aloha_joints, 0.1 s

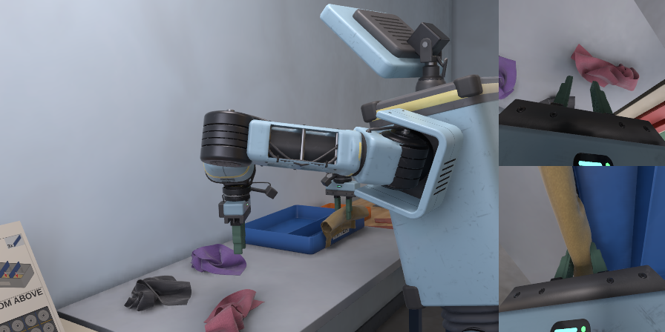R joints 107 59 -111 94 -89 73 -56, 476 -380 91, -1 0 -100, 100 1 -1, 28. L joints 121 50 -117 112 -84 73 -93, 432 250 154, 1 -1 -100, -47 88 -1, 34. Torso joints 496. Base. Camera -379 1241 534, 61 -78 -14, -79 -61 -5
[2.106, 0.866, -2.046, 1.954, -1.469, 1.270, -1.626, 0.31, 1.871, 1.027, -1.941, 1.646, -1.553, 1.271, -0.974, 0.25, 0.496, 0.000, 0.000, 0.000]

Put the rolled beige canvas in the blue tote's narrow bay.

[2.102, 0.866, -2.048, 1.951, -1.470, 1.268, -1.628, 0.31, 1.853, 0.975, -1.926, 1.557, -1.533, 1.271, -1.013, 0.20, 0.496, 0.000, 0.000, 0.000]
